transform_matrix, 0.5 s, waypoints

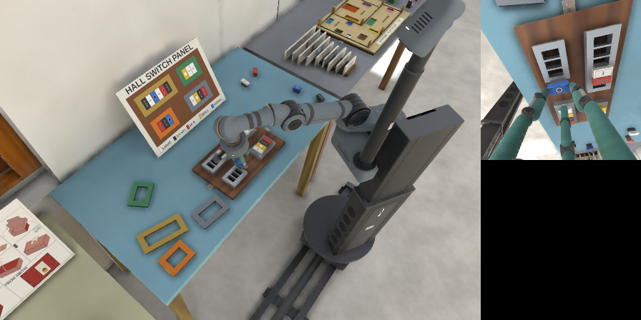R 169 586 1038, 15 -25 -96, 50 85 -15, 51. Base. Camera -592 906 2219, 53 -22 -82, -36 -93 1
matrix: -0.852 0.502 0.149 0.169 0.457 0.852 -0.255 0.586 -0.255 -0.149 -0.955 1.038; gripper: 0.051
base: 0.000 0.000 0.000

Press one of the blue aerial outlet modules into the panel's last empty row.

matrix: -0.844 0.516 0.150 0.158 0.472 0.845 -0.249 0.596 -0.255 -0.140 -0.957 1.031; gripper: 0.039
